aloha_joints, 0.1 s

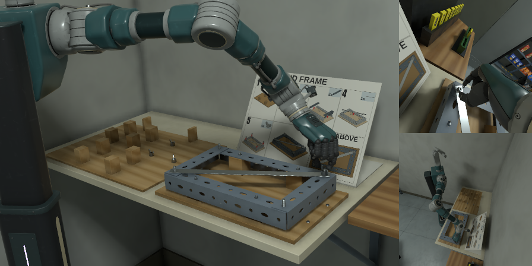R joints 72 108 -117 83 -123 63 -57, 104 -744 89, -5 -4 -100, -61 -79 7, 8, tips 15 31 124, 16 64 125, 6 43 69, -10 41 62, -22 40 54. Torso joints 804. Base. Camera -1122 -646 633, 92 17 -34, 15 -99 -7
[1.260, 1.888, -2.038, 1.448, -2.149, 1.100, -0.987, 0.08, 0.015, 0.031, 0.124, 0.016, 0.064, 0.125, 0.006, 0.043, 0.069, -0.010, 0.041, 0.062, -0.022, 0.040, 0.054, 0.804, 0.000, 0.000, 0.000]

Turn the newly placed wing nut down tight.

[1.284, 1.964, -1.930, 1.522, -2.166, 1.201, -1.056, 0.14, 0.015, 0.027, 0.124, 0.014, 0.068, 0.125, 0.006, 0.043, 0.071, -0.010, 0.041, 0.064, -0.022, 0.040, 0.057, 0.806, 0.000, 0.000, 0.000]
